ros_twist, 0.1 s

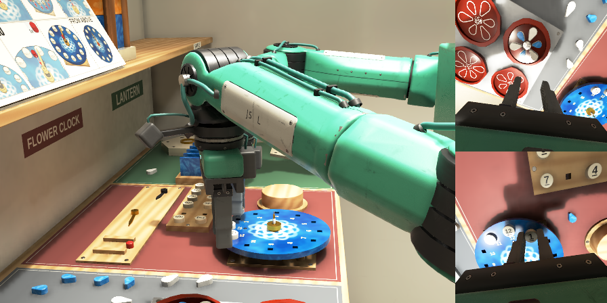R 530 72 66, 0 0 -100, 0 -100 0, 21. L 508 352 137, 0 0 -100, 28 -96 0, 36. Base. Camera 381 1021 435, 17 -95 -26, -99 -16 -3

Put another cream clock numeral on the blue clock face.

right_twist: {linear: {x: 0.000, y: -0.002, z: -0.004}, angular: {x: 0.00, y: 0.00, z: 0.00}}
right_gripper: {position: 0.000}
left_twist: {linear: {x: 0.000, y: 0.000, z: 0.000}, angular: {x: 0.00, y: 0.00, z: 0.00}}
left_gripper: {position: 0.036}
cmd_vel: {linear: {x: 0.000, y: 0.000}, angular: {z: 0.00}}
